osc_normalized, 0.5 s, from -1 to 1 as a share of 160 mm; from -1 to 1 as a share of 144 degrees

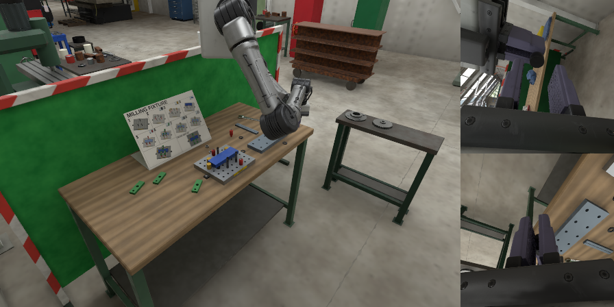R 320 -107 1132, 0 0 -100, -100 0 0, 8. L 321 -40 1127, 0 -100 0, -14 0 -99, 33. Base. Camera 93 -1242 1739, -5 82 -57, 100 6 -1

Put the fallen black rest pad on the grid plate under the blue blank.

[0.000, 0.000, 0.000, 0.000, 0.000, 0.000, 0.99, -0.001, -0.042, 0.003, -0.001, 0.000, 0.000, 0.29, 0.000, 0.000, 0.000]
